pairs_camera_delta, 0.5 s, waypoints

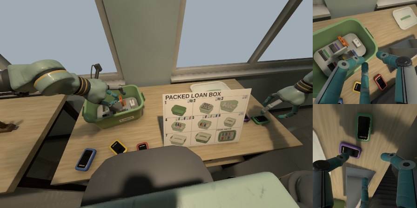R 604 34 567, -13 66 74, -23 71 -67, 86, tips 0 -51 147, 44 26 146, -44 25 146. L -186 -33 495, 37 14 92, 85 -44 -27, 23, tips 0 39 147, 8 -5 147, -9 -5 147. Base. Head -9 49. Camera 1393, 0 -66 -75

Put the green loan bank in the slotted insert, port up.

R: position x=+56 y=+28 z=+72 rotation rx=-0.7 ry=+7.6 rz=+1.2 grip=+1 thumb thumb_x=+0 thumb_y=+0 thumb_z=+0 index index_x=+0 index_y=+0 index_z=+0 middle middle_x=+0 middle_y=+1 middle_z=+0 | L: position x=+0 y=+0 z=+0 grip=+1 thumb thumb_x=+0 thumb_y=+0 thumb_z=-1 index index_x=+0 index_y=+0 index_z=+0 middle middle_x=+0 middle_y=+0 middle_z=+1 | base forward=+0 left=+0 turn_left=+0.0
